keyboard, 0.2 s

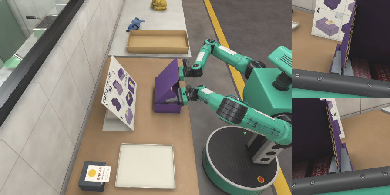R 132 907 1049, -95 30 11, 13 5 99, 2. L 122 911 825, -96 29 -1, -2 -5 100, 2. Base. Camera 1801, -1 73 68, 100 1 0

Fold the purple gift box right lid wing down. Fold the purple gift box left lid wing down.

R> z22 L> x2
